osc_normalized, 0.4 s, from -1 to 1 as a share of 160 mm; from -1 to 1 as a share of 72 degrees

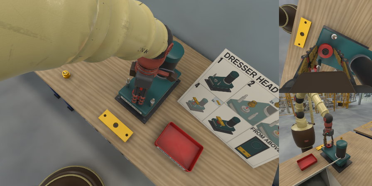R 640 174 979, 1 0 -100, 77 64 1, 62. Camera 424 10 1514, 36 27 -89, 79 -60 13

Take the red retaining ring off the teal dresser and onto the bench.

[0.002, -0.003, 0.001, 0.001, 0.002, -0.611, 0.06]
